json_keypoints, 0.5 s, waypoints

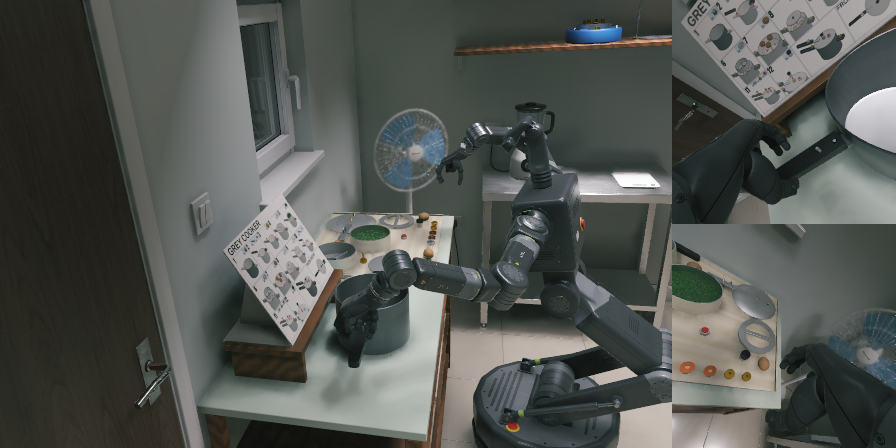R 459 -260 205, 0 0 -100, 99 -12 0, 63, tips 15 7 124, 24 86 125, 7 86 125, -10 41 65, -21 39 59. L 363 776 141, 2 1 -100, -96 -27 -2, 40, tips 15 -19 124, 24 -74 125, 6 -74 125, -10 -40 66, -21 -39 60. Base. Camera -188 1783 911, 47 -80 -38, -87 -48 -7
{"right": {"points": [459.1, -259.6, 325.0, 417.5, -255.0, 205.1, 500.2, -265.2, 205.0], "thumb": [14.6, 7.5, 124.0], "index": [23.6, 85.7, 125.3], "middle": [6.5, 85.9, 125.2], "ring": [-9.7, 40.7, 65.4], "little": [-21.1, 38.9, 59.3]}, "left": {"points": [360.8, 774.3, 261.0, 334.3, 767.4, 140.3, 392.3, 783.7, 141.7], "thumb": [14.7, -19.0, 124.2], "index": [23.9, -74.3, 125.1], "middle": [5.9, -74.3, 125.5], "ring": [-9.9, -40.2, 66.1], "little": [-21.2, -38.7, 59.9]}, "base": [0.0, 0.0, 0.000]}

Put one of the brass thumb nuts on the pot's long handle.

{"right": {"points": [459.2, -259.7, 325.0, 417.6, -255.0, 205.1, 500.2, -265.2, 204.9], "thumb": [14.7, 7.7, 124.0], "index": [23.5, 85.8, 125.3], "middle": [6.5, 86.3, 125.2], "ring": [-9.7, 40.7, 65.3], "little": [-20.9, 38.9, 59.4]}, "left": {"points": [360.5, 775.1, 264.2, 331.7, 767.6, 143.6, 393.7, 785.1, 144.9], "thumb": [14.7, -12.1, 125.2], "index": [21.9, -83.3, 127.1], "middle": [6.0, -64.3, 120.5], "ring": [-10.0, -40.1, 65.8], "little": [-20.9, -38.6, 59.9]}, "base": [0.1, -0.1, 0.000]}
